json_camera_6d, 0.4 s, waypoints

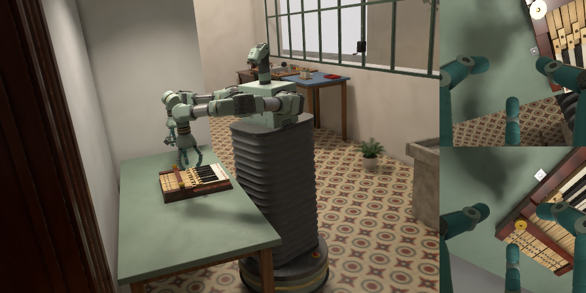R -234 -27 2019, 12 94 31, 43 23 -87, 60, tips 0 -38 146, 33 19 146, -33 19 146. L -138 83 1655, 12 94 31, -36 -25 90, 60, tips 0 38 147, 33 -19 146, -33 -19 146. Base. Camera 771, -12 -94 -31
{"right": {"position": [-0.234, -0.027, 2.019], "rotation": [0.895, -0.236, 0.378, 0.430, 0.233, -0.872], "gripper": 0.060, "thumb": [0.000, -0.038, 0.146], "index": [0.033, 0.019, 0.146], "middle": [-0.033, 0.019, 0.146]}, "left": {"position": [-0.138, 0.083, 1.655], "rotation": [-0.927, 0.219, -0.305, -0.355, -0.250, 0.901], "gripper": 0.060, "thumb": [0.000, 0.038, 0.147], "index": [0.033, -0.019, 0.146], "middle": [-0.033, -0.019, 0.146]}, "base": [0.000, 0.000, 0.000]}

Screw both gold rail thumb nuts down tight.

{"done": true}
